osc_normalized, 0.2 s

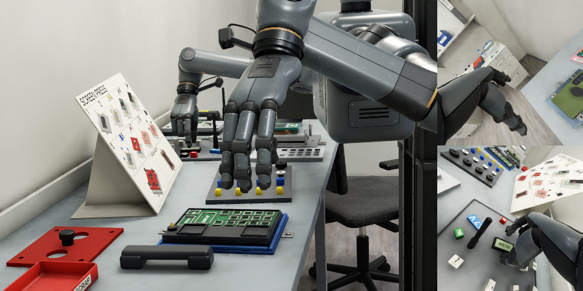R 450 -510 39, -1 -1 -100, 29 96 -2, 27, tips 17 16 124, 26 76 125, 6 44 75, -13 40 67. L 283 597 249, -1 2 -100, -39 -92 -1, 96, tips 17 13 122, 29 -106 123, 6 -107 125, -18 -107 121. Base. Camera 297 1381 460, 4 -97 -23, -100 -2 -6

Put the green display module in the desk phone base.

[0.000, 0.000, -0.026, 0.000, 0.000, 0.000, 0.43, 0.000, 0.000, 0.000, 0.000, 0.000, 0.000, 0.000, 0.000, 0.000, 0.000, 0.000, 0.000, 0.000, 0.000, 0.000, 0.000, 0.000, 0.000, -1.00, 0.000, 0.000, 0.000, 0.000, 0.000, 0.000, 0.000, 0.000, 0.000, 0.000, 0.000, 0.000, 0.000, 0.000, 0.000]
